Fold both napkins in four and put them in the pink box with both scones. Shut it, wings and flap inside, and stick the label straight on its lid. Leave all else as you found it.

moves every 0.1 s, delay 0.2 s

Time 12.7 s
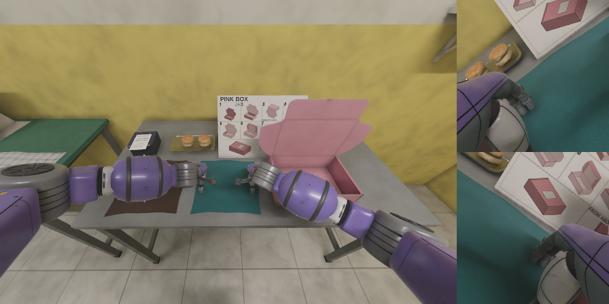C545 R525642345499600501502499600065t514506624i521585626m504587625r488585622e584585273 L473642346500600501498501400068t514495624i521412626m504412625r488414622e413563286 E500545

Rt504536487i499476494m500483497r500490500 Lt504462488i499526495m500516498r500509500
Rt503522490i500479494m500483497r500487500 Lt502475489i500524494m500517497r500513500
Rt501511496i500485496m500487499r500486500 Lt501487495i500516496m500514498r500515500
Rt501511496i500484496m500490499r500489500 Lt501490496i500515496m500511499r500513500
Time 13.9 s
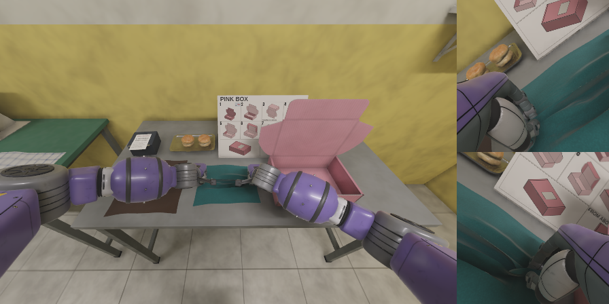C545 R525642345499600503502497600000t518550617i520562625m505559624r488558622e584585273 L473642346501600502498502400000t518449617i520438624m504445623r488442622e412563286 E500545

Ri499476490r500498500 Lr500502500
Rt501521488m501489495 Lt500481489r500502500
R501507499r500498500 Lt501480489m501505499r500502500
Ri498475489 Li491521491r500502500
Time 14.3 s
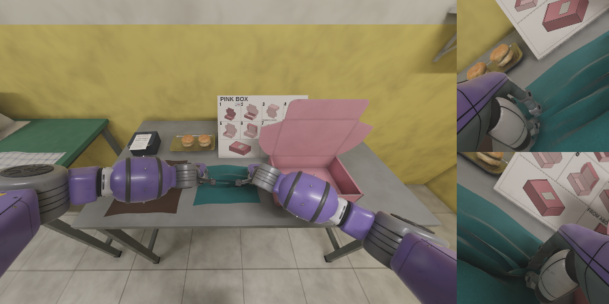C545 R525642345499600503502497600000t519550618i521561625m503556624r488555622e584585273 L472642346501600503499503400000t519448617i528442624m504450621r488445622e412563286 E500545

Rt501522487m501490495 Lt501480488r500502500
Rm501489495 Lt502480488i492523490m501506497
Rr500499500 L497508499i496526489r500502500
Lm501507497
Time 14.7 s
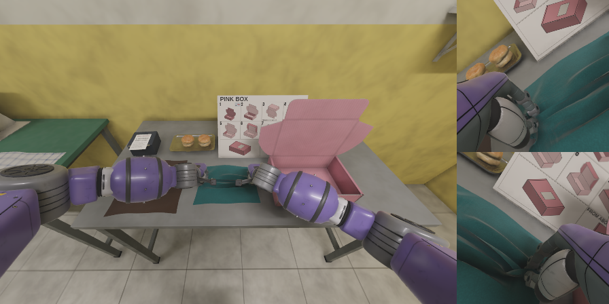C545 R525642345499600503502497600000t520550618i524561625m504555624r488553622e584585273 L473642346501600502498502400000t517446617i523439626m504449623r488448622e412563286 E500545

Ri495475489
Lm500508496
Lt502480487i494526488
Rt500523487i496474489
Rr500499500
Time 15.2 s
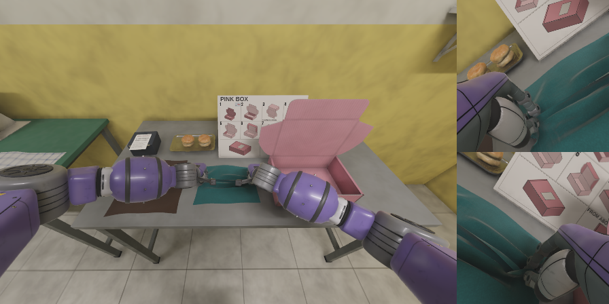C545 R525642345499600503502497600000t521550618i524561626m505554624r488552622e584585273 L473642346501600503499503400000t519446618i526440626m505450623r488449622e412563286 E500545

Rt500523486m500491495 Li496527488
R502508499i497473488m500490495 Lt503480487
Rt501524485
hold
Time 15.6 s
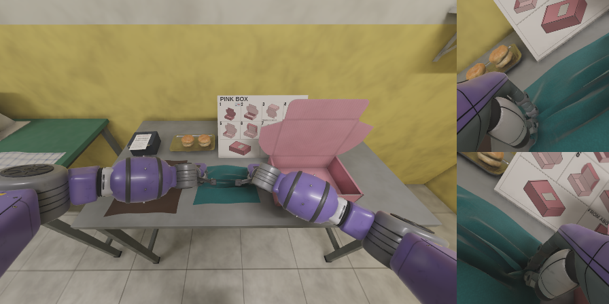C545 R524642345499600503501497600000t520551619i522561626m505554624r488552622e584585273 L473642346501600503498503400000t517446618i523439626m504450623r488449622e412563286 E500545

R503502498r500499500 L499502498
R503492497 L499492497499500502500
R502480498501501498500 L500480498502500501500r500501500
R502470499506501498500m500490495 L500469499506500501500m501508496
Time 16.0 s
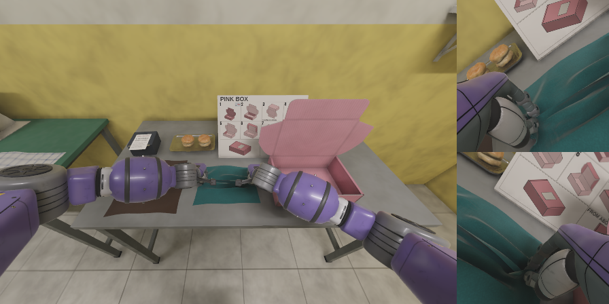C545 R525642344499600502502498600000t520551619i522561626m505553624r488551622e584585272 L473641345500600502498502400000t518446618i524440626m504450623r488449622e412563285 E500545

R501466500510500499500 L499466500510500500500e489488496
R501464502514500500500 L500464502514500500500t502479487e488490495
R500463505517500500500 L500464505517500500500t502479487e489494494
R501467505518500499500 L500467505518500500500e491498494
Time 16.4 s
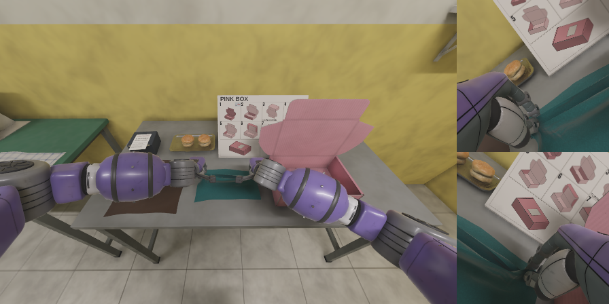C545 R525629345501599513502487599000t520551619i522561626m504552624r488551622e587583272 L473628346500599513498513401000t518446618i525440626m505450624r488450622e408559284 E500545

R500474507519500499500i497472488 L500473507518500499500
R501482509519500499500 L500481509519500499500t502479486i495528487m500509495
R501492511518500499500t501525485e501505493 L500492511519500500500
R501499511519500499500i497472487m501492496r500499500e499507492 L500500511519500500500
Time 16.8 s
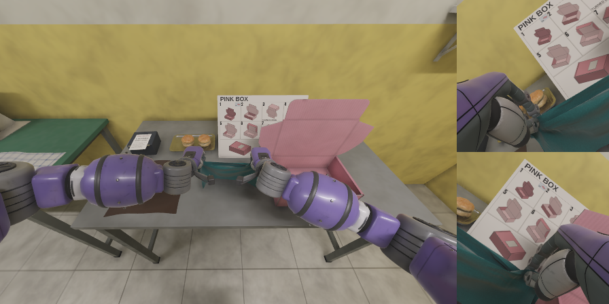C545 R525615348501592539502461592000t520550619i522561626m504551623r488551622e591582270 L473615349500592539498539408000t518446618i525439626m505449624r488450622e404558282 E500545

R501510509518500500500t501526484m501491496 L500510509518500500500
R500519505516500500500i497471487 L499519505516500499500i497529487
R500524497513500500500r500499500 L499524496512501499500
R500522487508500500500m500491495 L499522487508501500500t504478486e504516492
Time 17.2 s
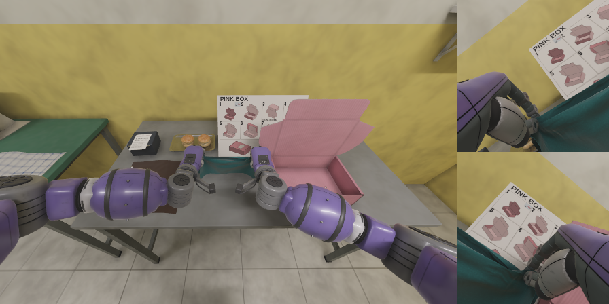C545 R525615353502579562502438579000t520551620i522561627m505551624r488550622e590586266 L473615354500578562498562422000t517446618i522439626m503450623r488450622e406564280 E500545

R500518478 L499518478r500501500e501511492
R500513471501500499500t501527483 L499513472e497509490
R500511468i497470486r500499500 L498510469e494508489
R500511468499500500500 L498511468499500500500e494507489
